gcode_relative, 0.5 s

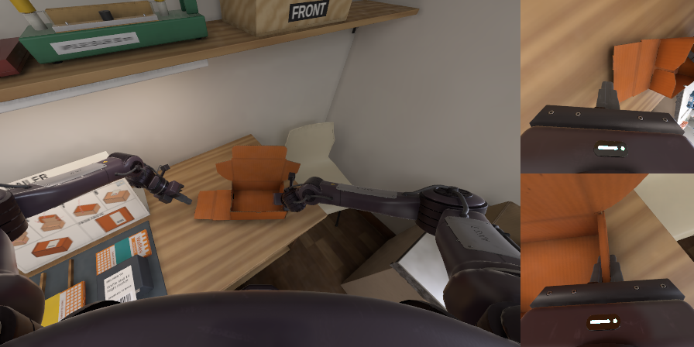R 526 -99 24, 51 7 -85, 3 -100 -7, 9. L 498 310 49, 0 -52 -85, -8 -85 52, 0. Base. Head 0 52. Camera 128 2 710, 62 0 -78, 0 -100 0

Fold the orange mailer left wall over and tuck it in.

T1 G91 G1 X0.1 Y-0.1 Z1.2 A1.6 B0.1 C-0.2 S0.0
T2 G91 G1 X4.5 Y-43.2 Z-9.9 A-9.1 B2.5 C3.9 S0.0
M100 (base) 0.0 0.1 0.1
